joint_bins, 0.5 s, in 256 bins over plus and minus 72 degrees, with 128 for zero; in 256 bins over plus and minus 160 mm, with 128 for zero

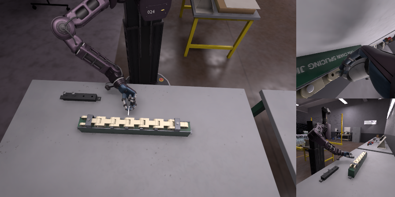R joints 65 67 -115 111 -53 -42 15, 513 -261 74, 96 -27 3, 25 83 -50, 0, tips 13 33 104, 20 44 105, 6 47 105, -8 35 51, -18 34 46. Torso joints 718. Base. Camera 866 -295 739, -49 18 -86, 30 95 3

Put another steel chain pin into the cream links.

128 128 129 126 127 131 129 0 128 128 128 128 128 128 128 128 128 128 128 128 128 128 128 128 128 128 128
